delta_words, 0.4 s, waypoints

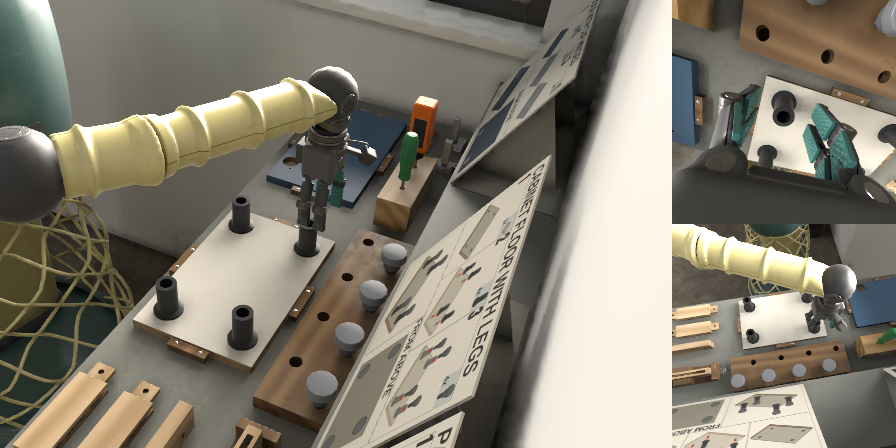R 38 774 985, 0 100 1, -38 1 -92, 66. Camera 894, 5 63 77, 100 -9 0

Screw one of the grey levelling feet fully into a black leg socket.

R right 137 down 17 near 52 tipright 1
